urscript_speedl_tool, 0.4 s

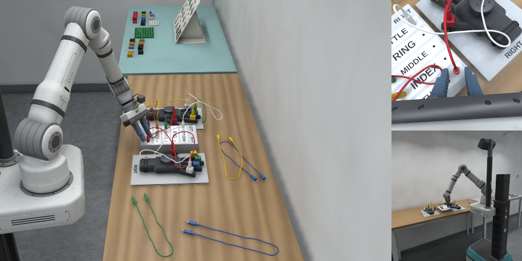R -186 987 1622, 47 82 -32, -56 -1 -83, 28. Base. Camera 1051, 1 51 86, 100 -1 0

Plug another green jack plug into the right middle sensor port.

speedl(in_tool([-0.001, 0.002, -0.114, 0.00, 0.00, 0.00]), a=5)
rq_move(191)
set_base([0.000, 0.000, 0.000])
